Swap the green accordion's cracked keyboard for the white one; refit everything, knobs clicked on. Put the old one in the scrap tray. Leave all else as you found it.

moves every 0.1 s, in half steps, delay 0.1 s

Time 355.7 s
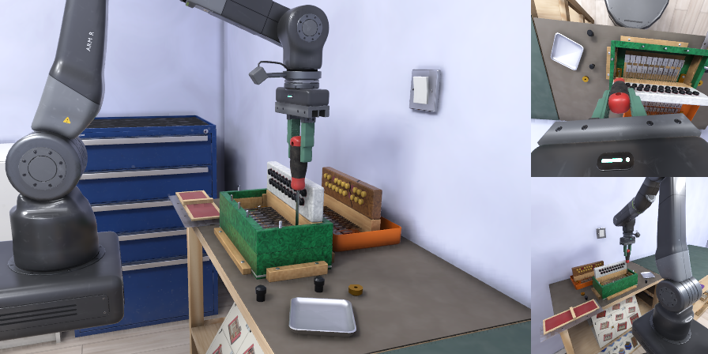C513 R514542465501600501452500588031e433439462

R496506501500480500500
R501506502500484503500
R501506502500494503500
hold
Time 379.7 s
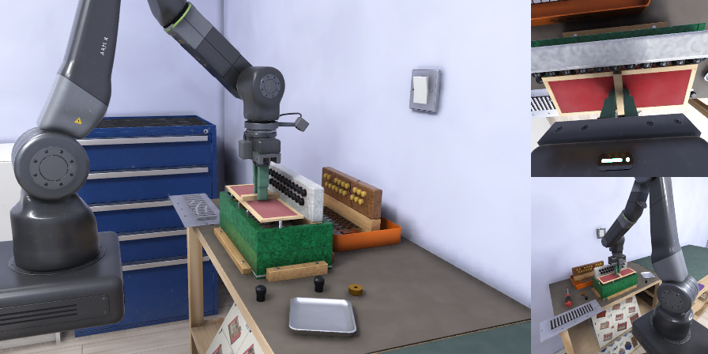C513 R497568489500600500531500405013e435441473

R505506504
R505506504
R504508502
R500508500
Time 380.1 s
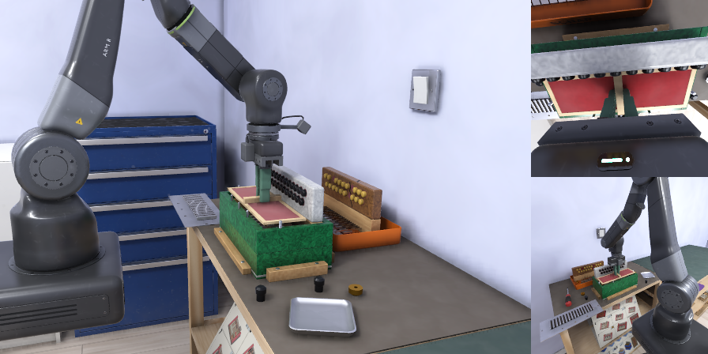C513 R498569489500600500531500405013e437442474

R499510498
R499510498
R500510500
R498510501
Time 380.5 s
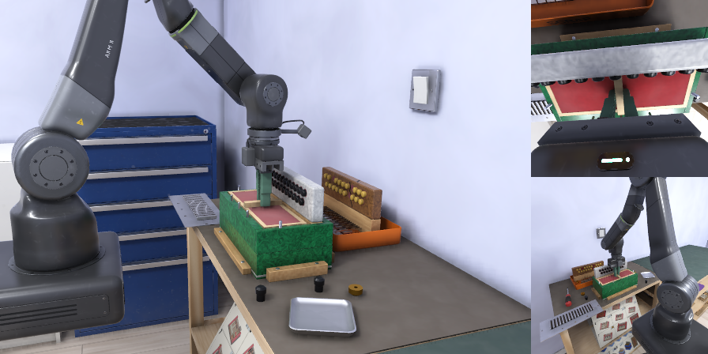C513 R498571489500600500531500405013e439442475

R497510500
R499510498
R499510498
R499510498
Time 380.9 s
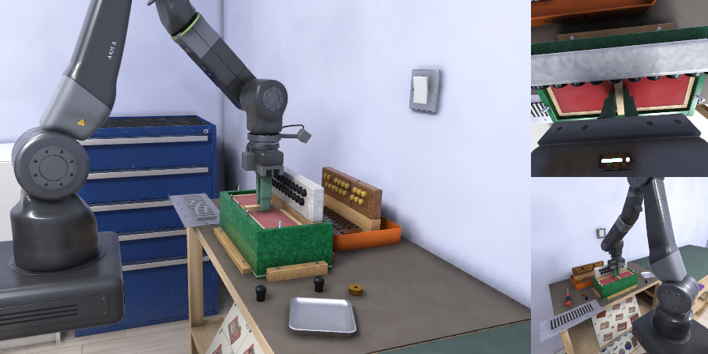C513 R498574490500600500532500405013e441443476

R499508498
R499498498
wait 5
R497500500500500500522
hold
hold
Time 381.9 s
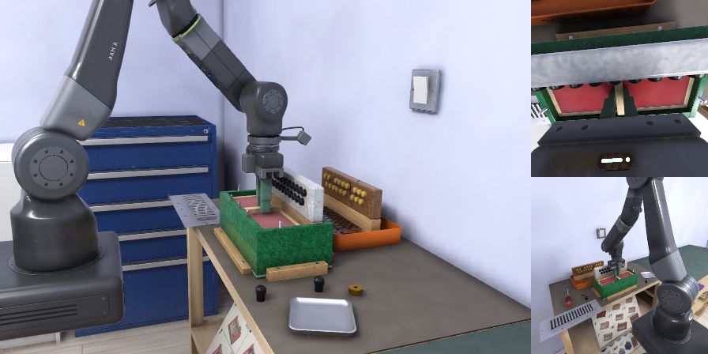C513 R498575490500600500532500405013e442444477

hold
hold
hold
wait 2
R498470501
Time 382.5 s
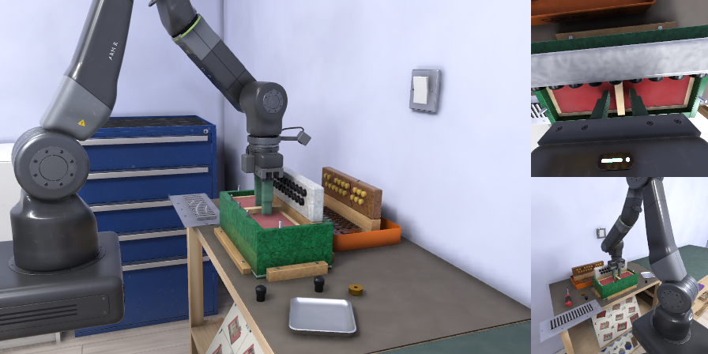C513 R498575490500600500532500405035e442444477

R492444510500506500531
R472444544502528499500
R450458579500550500500
R438470603500562500500
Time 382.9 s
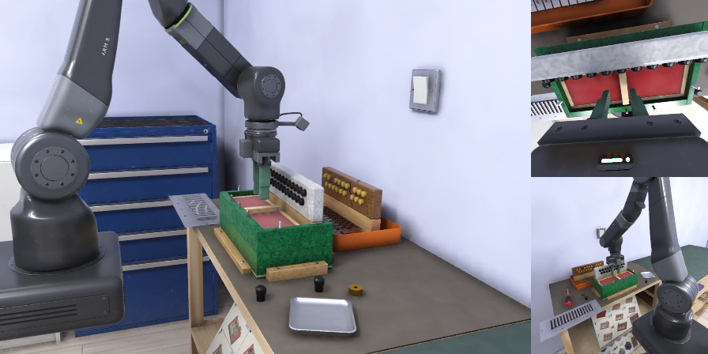C513 R496566494501600501522500403035e434441475

R433480613500568500500
R430488616501572502500
R430494616503574500500
R430506616503576500500
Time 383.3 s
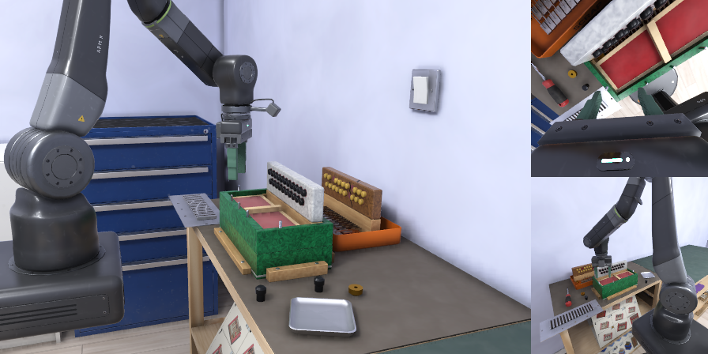C513 R483562514501600499479499402066e425439480

R431520614501576502500
R435540609501570502500
R439558604503564500500
R444570594503560500500
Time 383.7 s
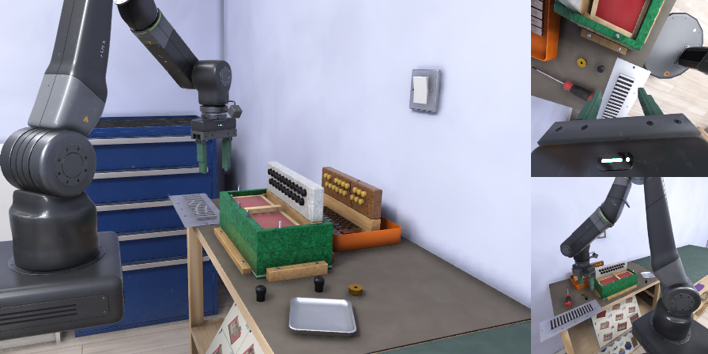C513 R468564539501600499430500429066e422443493

R453572579503554500500
R468562555503538500500
R480548531503520500500
R491528511
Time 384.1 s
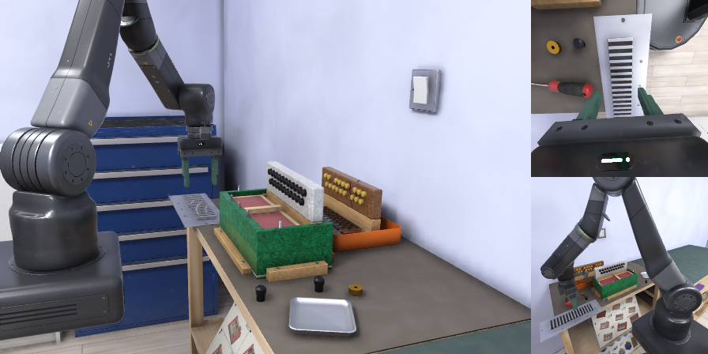C513 R455580559501600499406500466066e421451510

hold
hold
R500498497500500500500
hold
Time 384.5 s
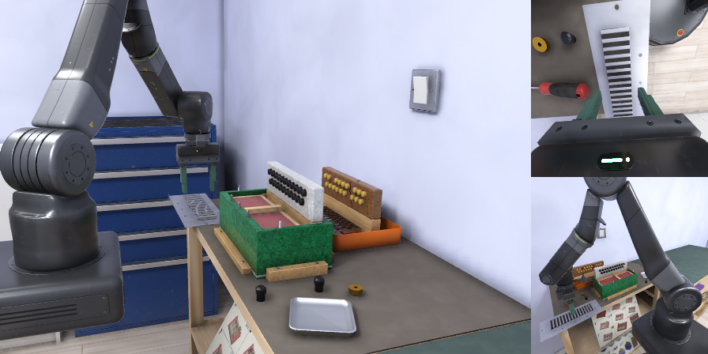C513 R454584561500600500405500469066e421453513

hold
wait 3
R499512498
R497528500
R497536500
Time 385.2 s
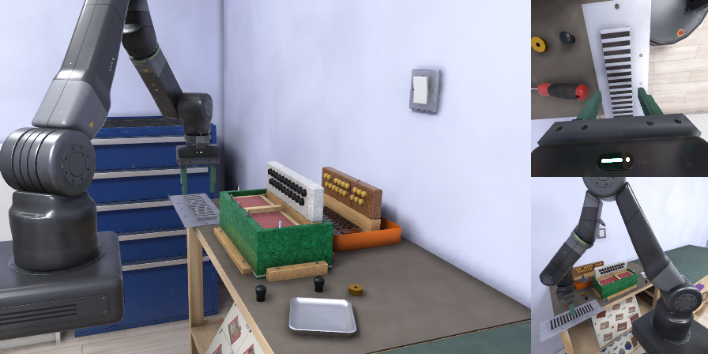C513 R454586561500600500405500469066e422454514

R500536500
R500532497
R500528497
R499516498
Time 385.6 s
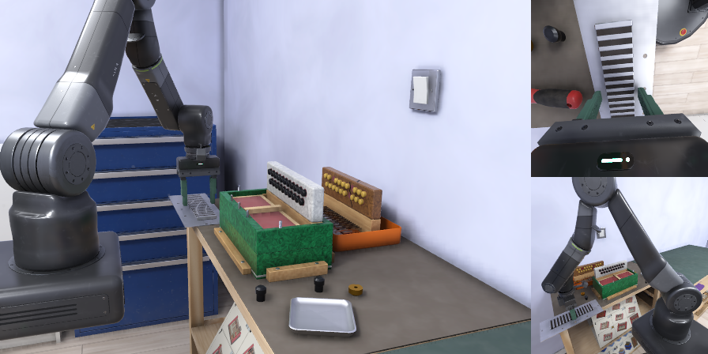C513 R454594561500600500405500469066e423458519

R499504498
hold
R500498497500500500460
R500498497500500500460
R499498498500500500460
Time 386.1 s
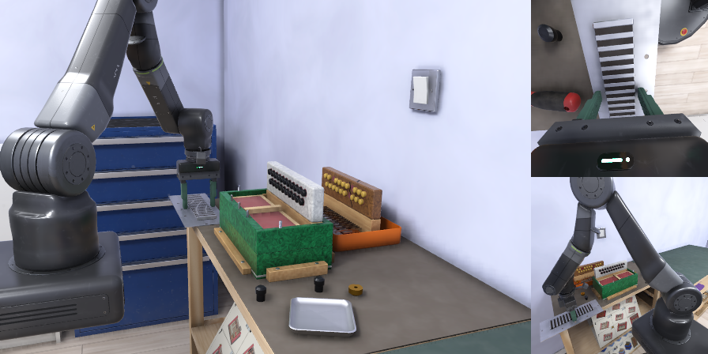C513 R454595561500600500405500469066e424459521

hold
R499498498500500500460
R499498498500500500490
R499498498500500500490
R500498497500500500490
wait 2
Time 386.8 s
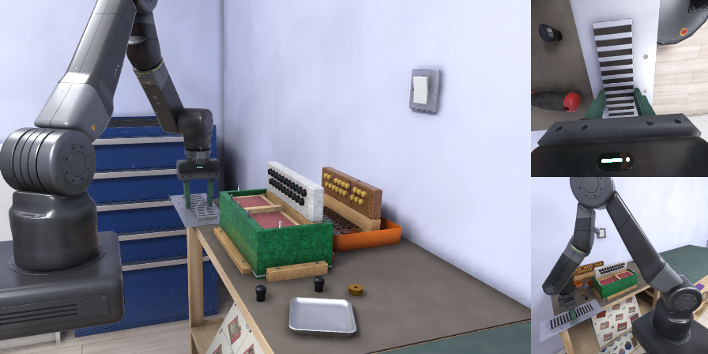C513 R454595561500600500405500469049e424459521

R499498498
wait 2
R499474498
R499448496
R504422488
R508404480
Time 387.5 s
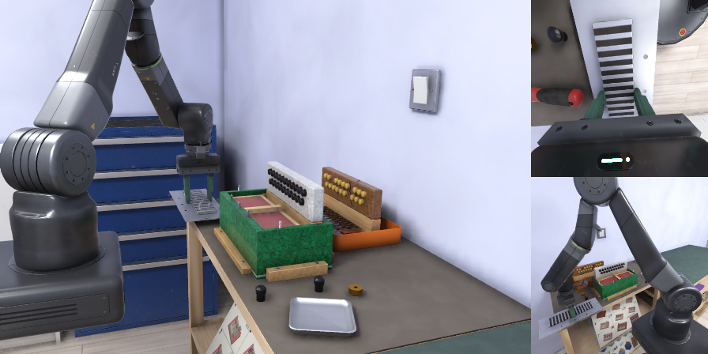C513 R454590561500600500405500469049e423456517

R510388473
R515380465
R526390443
R538410419
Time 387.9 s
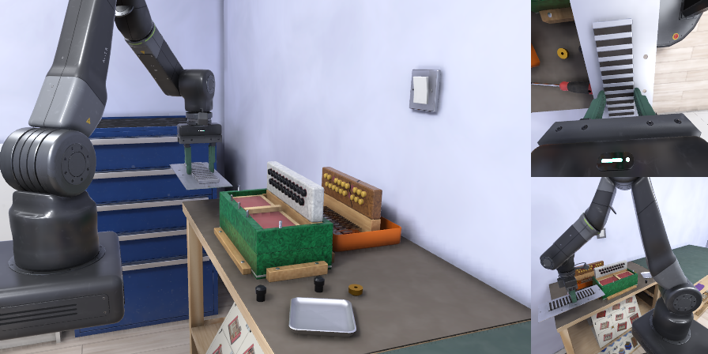C513 R457567556500600500405500469049e419445499

R549442399
R553470387
R555488380
R557496379
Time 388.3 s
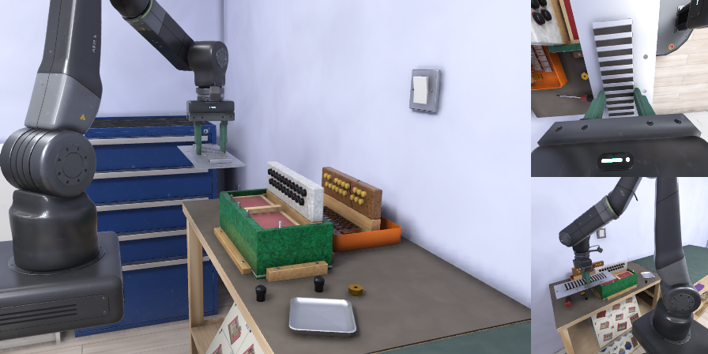C513 R467553535500600500405500469049e417438481

R557504379
R557508379
R555514380
R554522386
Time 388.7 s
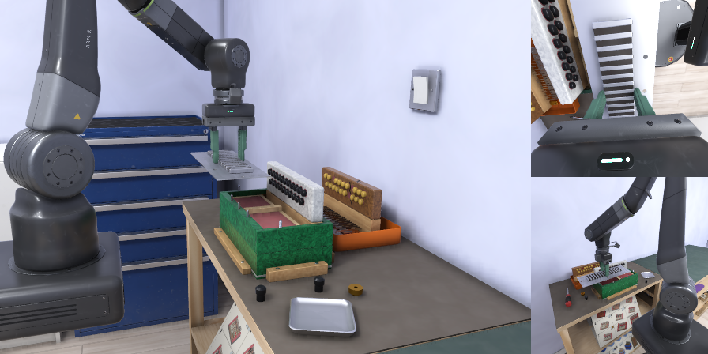C513 R480553509500600501405500469049e419436471

R551532410
R547538438
R539540468
R530538491
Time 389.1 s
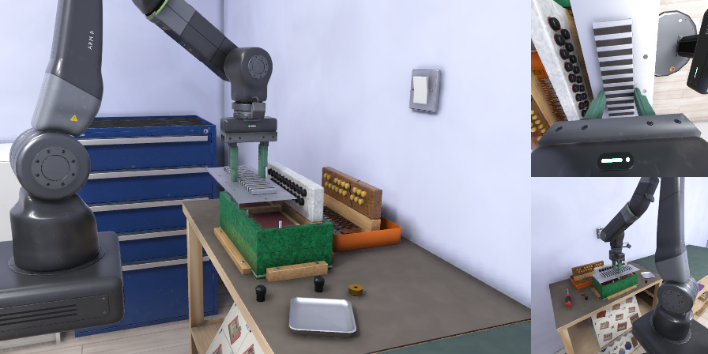C513 R491560490500600500405500469049e427438470

R517524500
hold
hold
hold
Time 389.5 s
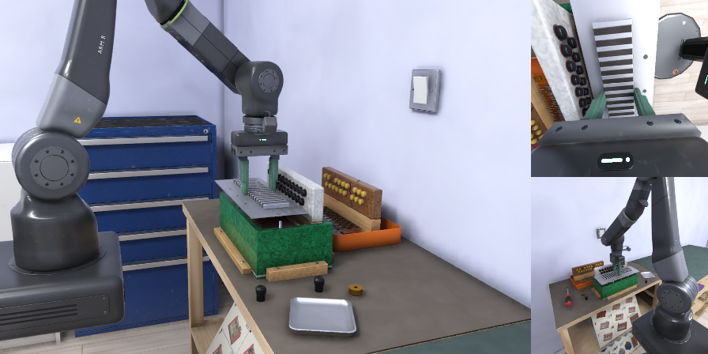C513 R495565489500600500405500469049e433440472

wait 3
R500500500
R503504500
R503508500
R503508500
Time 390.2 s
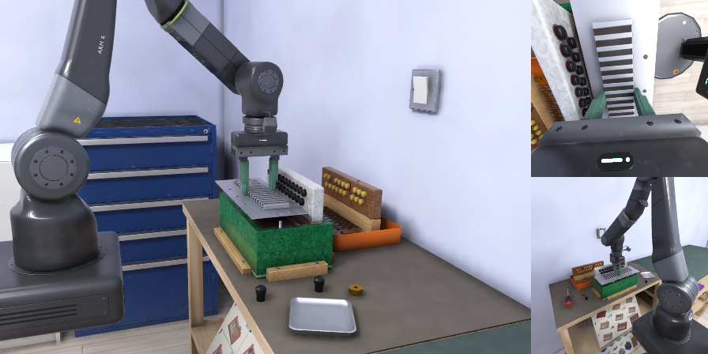C513 R496566489500600500405500469049e434440473

R500508500
R500508500
R499510498
R499510498
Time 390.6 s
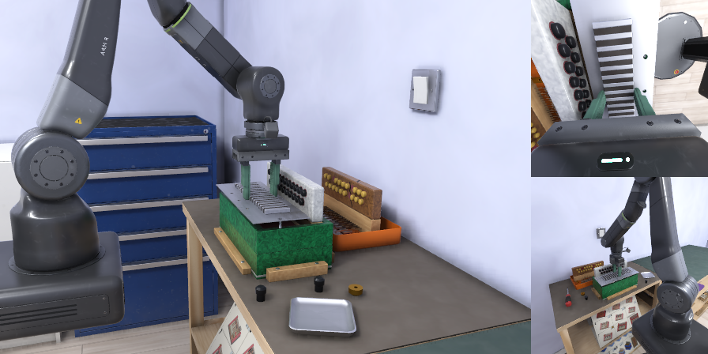C513 R496568489500600500405500469049e436441474

R497508500
R497508500
R499508498
R500510500
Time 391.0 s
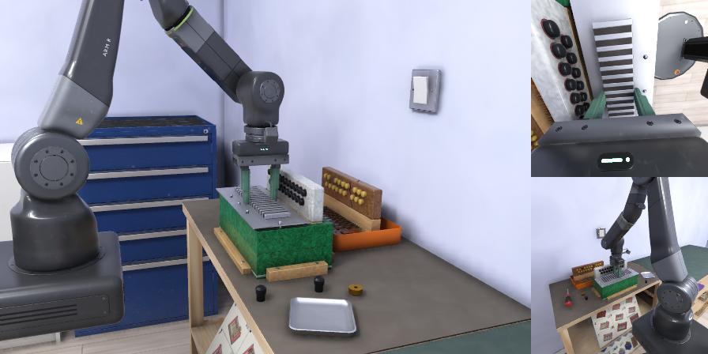C513 R496570489500600500405500469049e437442475

R500506500
R499498498
hold
hold
hold
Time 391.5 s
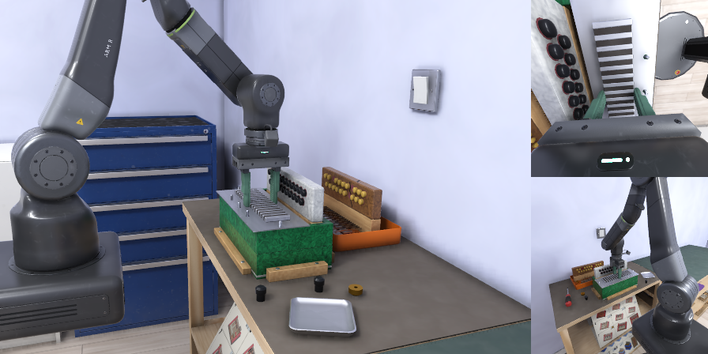C513 R496571489500600500405500469049e438442475

hold
hold
R498498501500500500510
R498500501500500500509
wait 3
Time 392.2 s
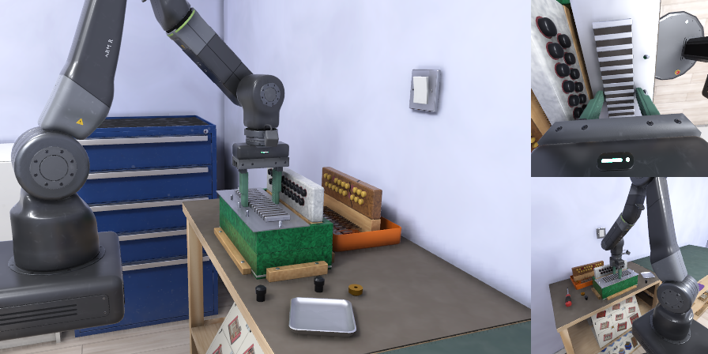C513 R496572489500600500405500469058e438442475

hold
R494472499
R490448502500494500481
R470454516502466499500
R450474533500436500500
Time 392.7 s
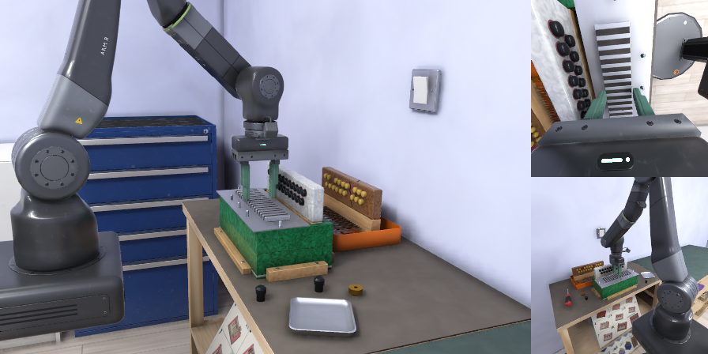C513 R495566490500600500405500467039e434440473

R457488550500422500500
R474496564501418502500
R487500568501414502500
R491500567500410500500
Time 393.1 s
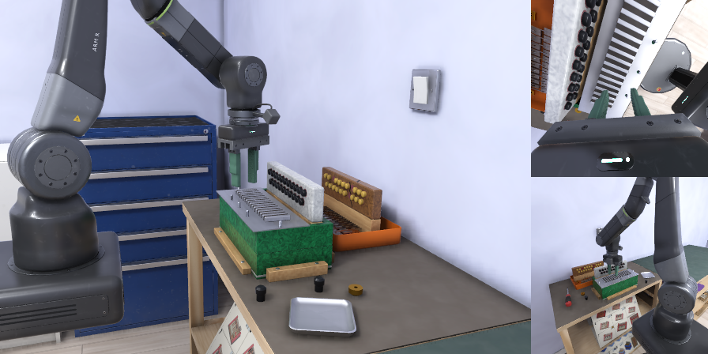C513 R487562500500600500436500423039e427439474

R495500572500410500500
R496500578500410500500
R500500580500408500500
R501502578501408502500
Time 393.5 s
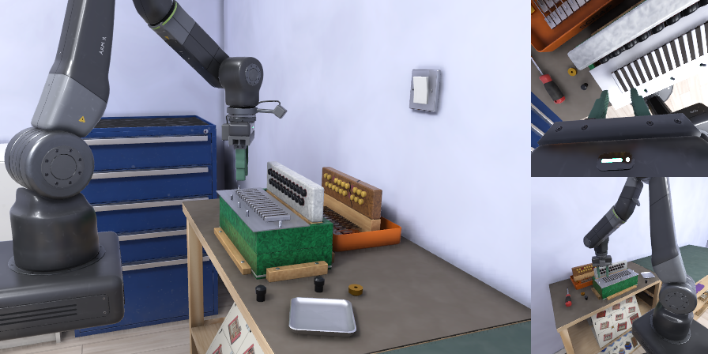C513 R486563516500600500500500400039e428440481

R501506570501408502500
R503512567503410500500
R511526571502414499500
R521542575500416500500
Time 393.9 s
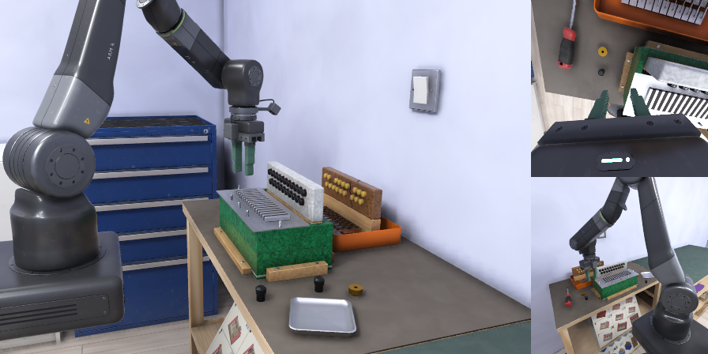C513 R486564533500600500565500424039e431444491

R530564567500416500500
R536576548502422499500
R527566528502448499500
R515548511502478499500
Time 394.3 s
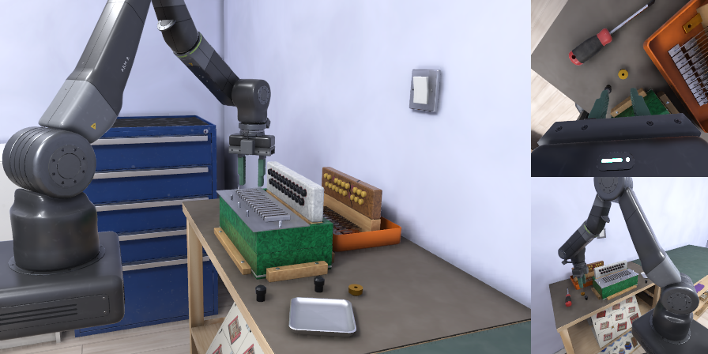C513 R491575546500600499595500470039e440455505

R507524503
hold
hold
hold
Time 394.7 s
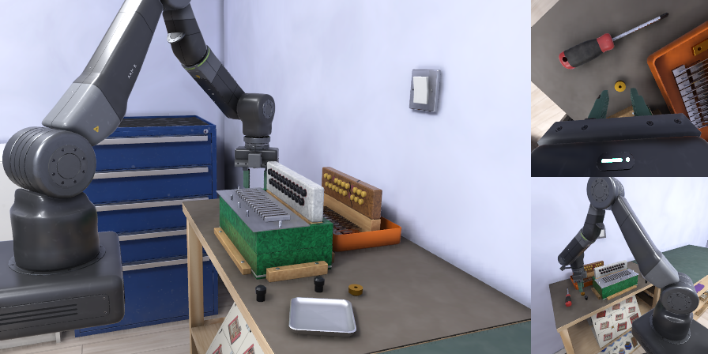C513 R494584550500600500599500486039e444459510

hold
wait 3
R499512498
R500528497
R499536496
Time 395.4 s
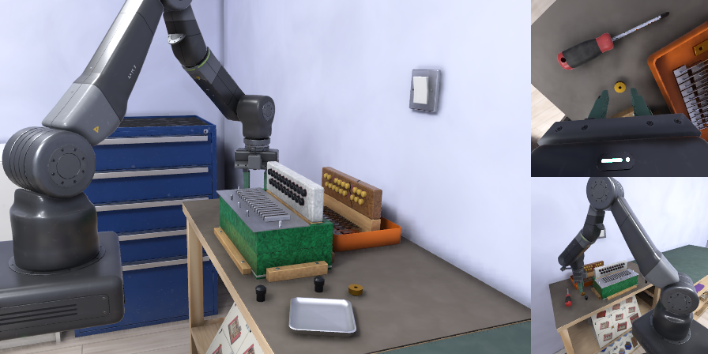C513 R494586550500600500599500486039e444459510

R499536496
R499532498
R499526498
R499514498
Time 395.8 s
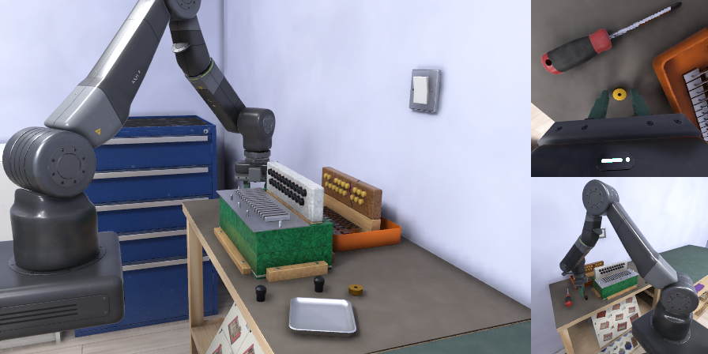C513 R495593549500600500599500486039e447463514

R499504498
hold
R498498497500500500461
hold
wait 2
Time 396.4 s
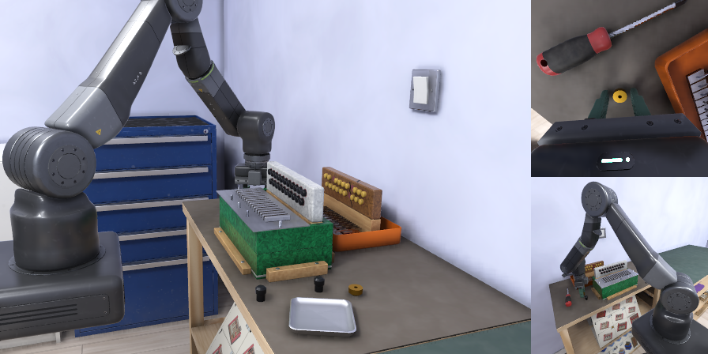C513 R494596549500600500599500486039e448465515

hold
hold
hold
hold
R499476498
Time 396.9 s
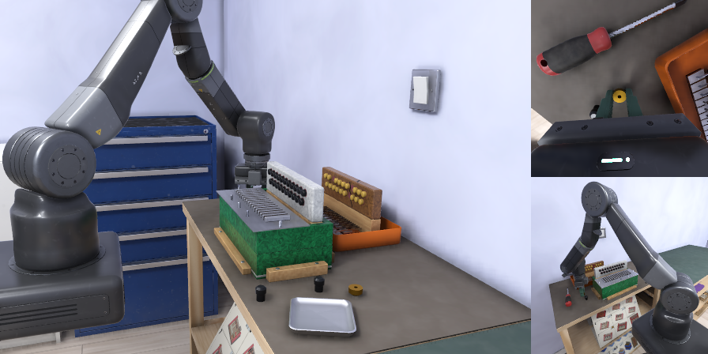C513 R494596549500600500599500486022e448465515

R499452496500496500500
R496432488500472500500
R491420480500444500500
R488406472500424500500
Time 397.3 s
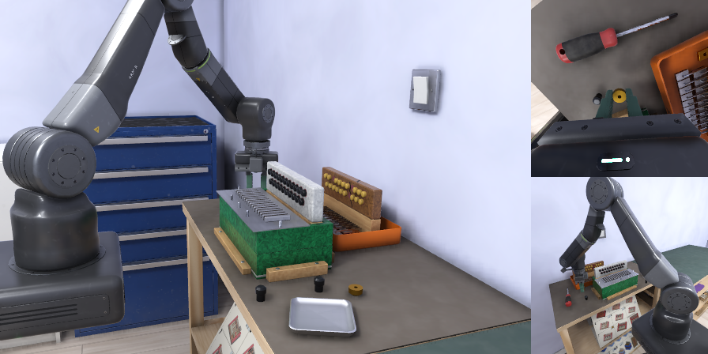C513 R494585548500600500600500501022e445460510

R486402466500414500500
R485418462500412500500
R484438460498414501500
R482458461498414501500
